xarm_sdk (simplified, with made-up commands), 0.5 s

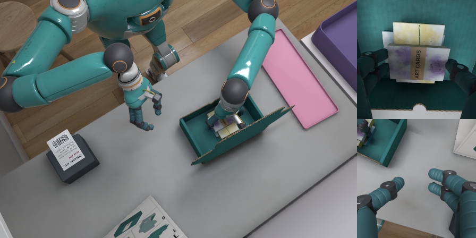R 497 -200 1021, 47 4 -88, 39 -91 16, 35, tips 0 -27 146, 12 25 146, -12 25 146. L 590 15 874, 3 -1 -100, -9 -100 1, 80, tips 0 51 145, 12 -46 147, -12 -46 147. Base. Camera 772 -307 1948, -24 17 -96, 56 83 1
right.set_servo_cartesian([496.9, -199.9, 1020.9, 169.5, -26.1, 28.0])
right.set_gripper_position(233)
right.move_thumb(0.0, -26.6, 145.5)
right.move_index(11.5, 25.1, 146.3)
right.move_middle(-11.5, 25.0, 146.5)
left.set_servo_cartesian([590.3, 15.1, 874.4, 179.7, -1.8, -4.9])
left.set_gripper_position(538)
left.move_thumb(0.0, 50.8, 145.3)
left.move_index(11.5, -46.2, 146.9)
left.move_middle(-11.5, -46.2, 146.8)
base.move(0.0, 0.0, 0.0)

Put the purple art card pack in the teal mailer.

right.set_servo_cartesian([497.0, -200.0, 1020.7, 169.5, -26.1, 28.0])
right.set_gripper_position(234)
right.move_thumb(0.0, -26.8, 145.1)
right.move_index(11.5, 24.5, 146.4)
right.move_middle(-11.5, 24.6, 146.8)
left.set_servo_cartesian([589.5, 22.3, 906.2, 180.6, -7.9, -5.4])
left.set_gripper_position(611)
left.move_thumb(0.0, 57.1, 145.2)
left.move_index(11.5, -53.1, 146.8)
left.move_middle(-11.5, -53.6, 146.8)
base.move(0.2, 0.0, 0.0)
